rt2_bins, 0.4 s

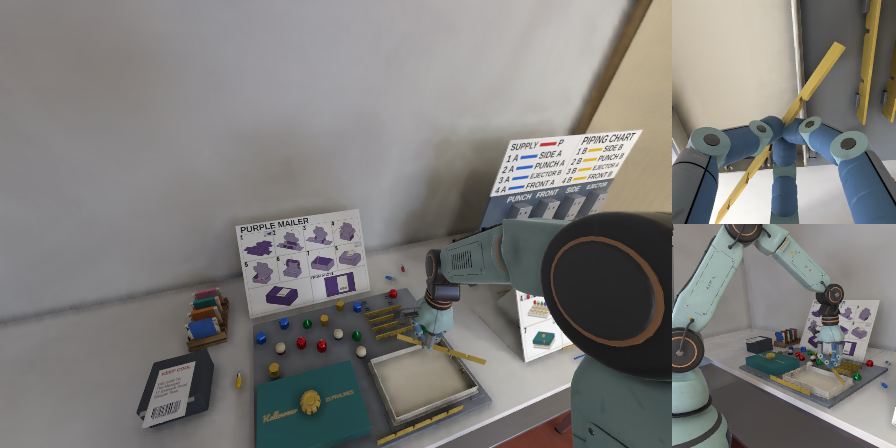R 447 -24 936, -1 0 -100, 94 -33 -1, 0, tips 0 -9 146, 5 4 146, -6 4 146. Base. Camera 64 210 1518, 86 0 -51, 0 -100 0

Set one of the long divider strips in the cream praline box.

0 110 148 128 128 127 187 237 128 128 128 128 128 128 128 128 128 128 128 128
